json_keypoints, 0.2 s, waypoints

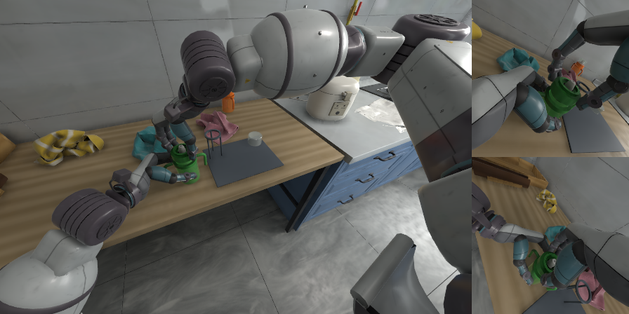R 625 -90 127, 1 -1 -100, 88 48 0, 57, tips 21 18 153, 30 95 155, 6 95 154. L 630 -89 50, 0 -88 -48, -100 0 0, 59, tips 22 -14 153, 30 -93 154, 6 -94 154. Base. Camera 249 -43 428, 61 -38 -69, -53 -85 0
{"right": {"points": [624.1, -89.1, 247.2, 591.0, -108.4, 127.1, 658.5, -71.3, 127.3], "thumb": [21.3, 17.6, 153.3], "index": [30.1, 94.9, 154.8], "middle": [5.9, 95.3, 154.4]}, "left": {"points": [629.3, 16.6, 107.3, 590.0, -88.9, 50.0, 669.4, -88.6, 50.0], "thumb": [22.5, -13.9, 153.3], "index": [30.2, -93.3, 154.4], "middle": [6.3, -94.2, 154.1]}, "base": [0.0, 0.0, 0.000]}

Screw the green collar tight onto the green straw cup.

{"right": {"points": [624.3, -89.3, 240.5, 597.8, -104.9, 120.4, 652.2, -75.1, 120.5], "thumb": [21.8, 42.6, 149.3], "index": [29.9, 78.4, 152.0], "middle": [5.9, 86.0, 152.4]}, "left": {"points": [629.5, 16.5, 106.7, 597.5, -89.0, 49.3, 662.2, -88.7, 49.1], "thumb": [24.6, -56.9, 143.8], "index": [29.4, -68.1, 148.4], "middle": [6.6, -78.8, 149.5]}, "base": [0.2, 0.0, 0.000]}
